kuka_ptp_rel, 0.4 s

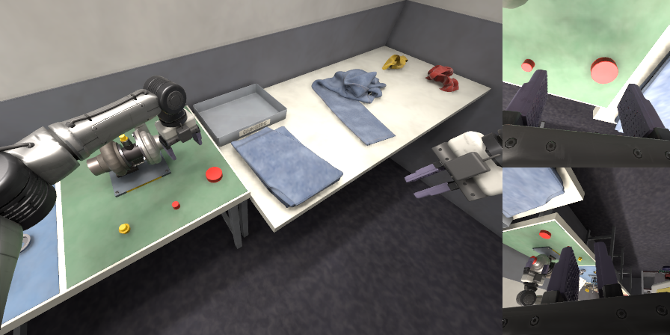R joints 118 73 -102 115 -61 77 -67, 441 -315 281, 11 45 -89, -93 -27 -25, 21. L joints 95 27 -97 65 96 -87 80, 665 206 150, 0 0 -100, 68 -73 0, 81. Torso joints 333. Base. Head 0 52. Camera 235 0 596, 62 0 -79, 0 -100 0

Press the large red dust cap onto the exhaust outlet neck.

R: PTP_REL {A1 0.28, A2 -0.14, A3 0.18, A4 -0.21, A5 0.26, A6 0.35, A7 0.09}
L: PTP_REL {A1 -4.80, A2 -5.72, A3 -1.63, A4 -1.91, A5 -2.03, A6 5.10, A7 3.98}
SET_torso({t1 -3.3})
